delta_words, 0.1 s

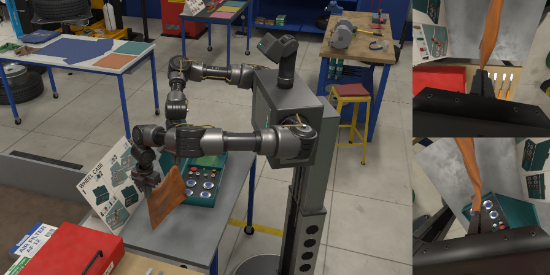R -147 1055 1400, 0 100 0, -87 0 49, 2. L -253 1055 1206, 0 100 0, 87 0 -49, 2. Base. Camera 2168, -1 54 84, 100 2 0

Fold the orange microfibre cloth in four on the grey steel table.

R right 0 open 1 L right 0 open 1 B500500500
